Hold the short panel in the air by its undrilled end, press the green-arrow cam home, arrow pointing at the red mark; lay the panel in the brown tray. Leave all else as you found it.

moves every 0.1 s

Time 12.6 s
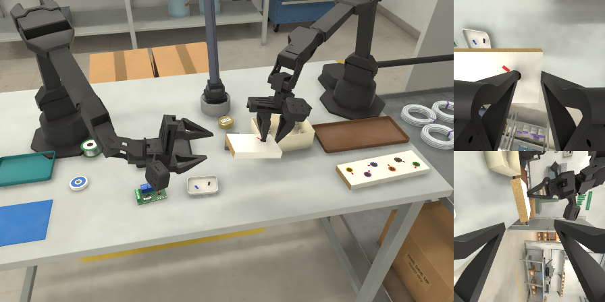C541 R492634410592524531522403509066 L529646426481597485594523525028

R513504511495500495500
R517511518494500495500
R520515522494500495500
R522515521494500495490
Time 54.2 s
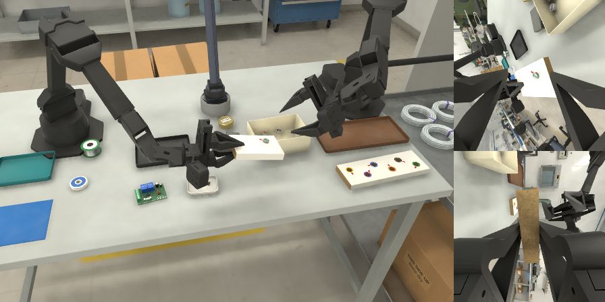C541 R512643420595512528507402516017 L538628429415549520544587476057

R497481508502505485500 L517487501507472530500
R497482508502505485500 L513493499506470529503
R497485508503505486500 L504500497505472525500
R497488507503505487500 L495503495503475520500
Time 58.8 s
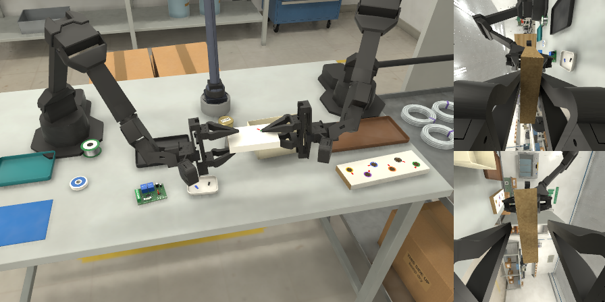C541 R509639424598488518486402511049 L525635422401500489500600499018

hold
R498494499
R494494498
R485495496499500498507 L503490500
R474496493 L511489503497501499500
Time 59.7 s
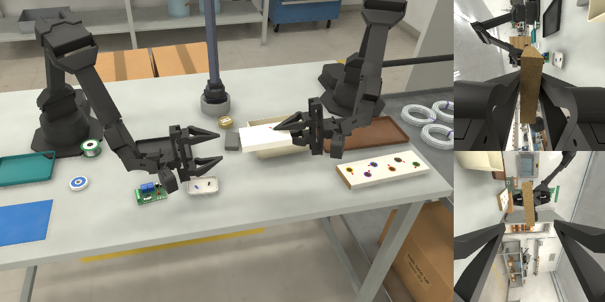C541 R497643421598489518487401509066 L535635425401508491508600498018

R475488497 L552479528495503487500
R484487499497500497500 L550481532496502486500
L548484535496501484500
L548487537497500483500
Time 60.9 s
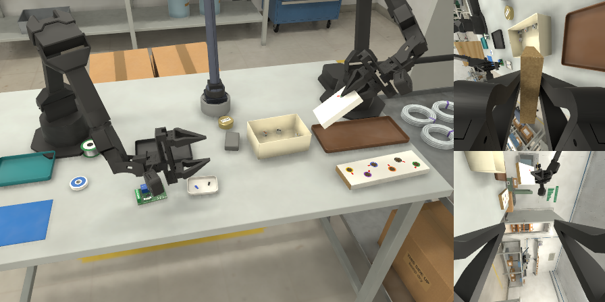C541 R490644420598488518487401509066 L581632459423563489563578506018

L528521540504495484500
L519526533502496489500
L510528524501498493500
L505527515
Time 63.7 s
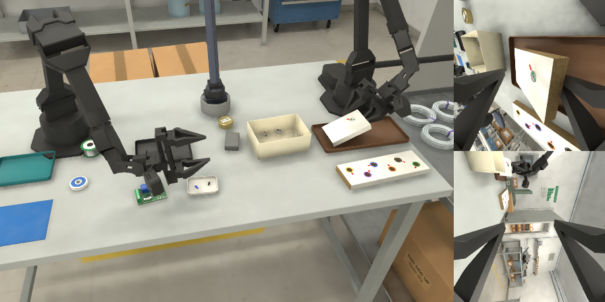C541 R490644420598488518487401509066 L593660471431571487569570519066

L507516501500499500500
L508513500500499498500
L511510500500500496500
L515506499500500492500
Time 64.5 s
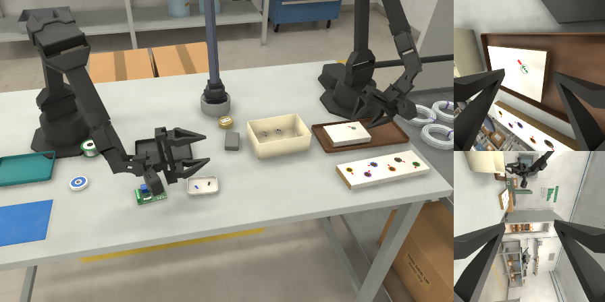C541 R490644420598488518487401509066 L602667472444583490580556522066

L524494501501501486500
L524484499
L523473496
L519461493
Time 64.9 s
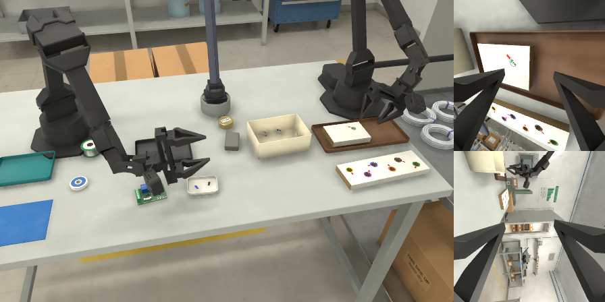C541 R490644420598488518487401509066 L608664473452587492584549522066

L515453490498499500500
L511446486497499502500
L509444485497499504500
L508448485497499504500
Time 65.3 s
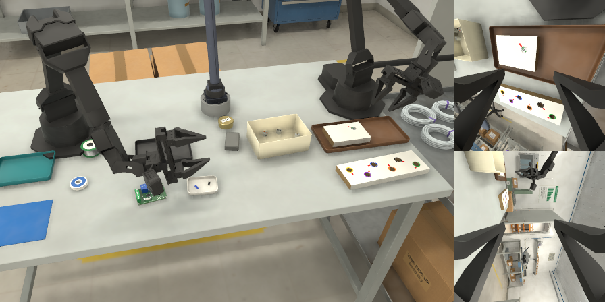C541 R490644420598488518487401509066 L612649470450586491583551523066

L506456487
L505470491497500501500
L503482494
hold
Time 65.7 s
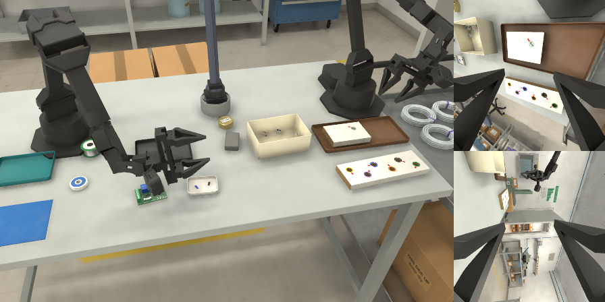C541 R490644420598488518487401509066 L613639468447584491581553523066

hold
hold
hold
hold
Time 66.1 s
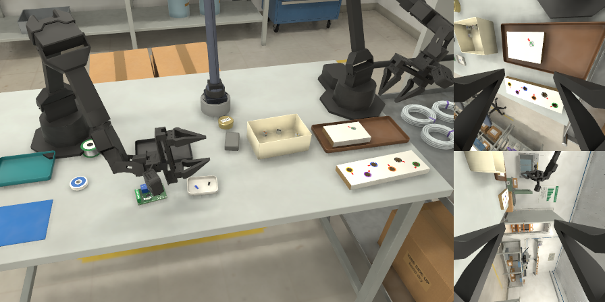C541 R490644420598488518487401509066 L613639468447584491581553523066

hold
hold
hold
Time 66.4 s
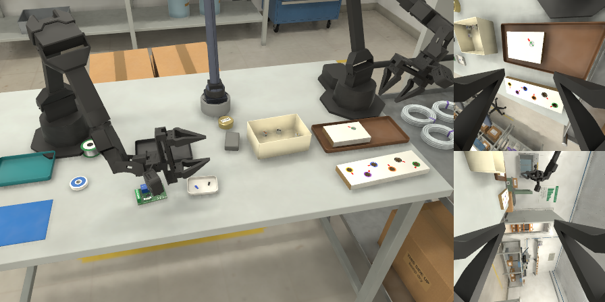C541 R490644420598488518487401509066 L613639468447584491581553523066

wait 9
L501494497
hold
hold
hold
hold
hold
hold
hold
hold
L501494497
done
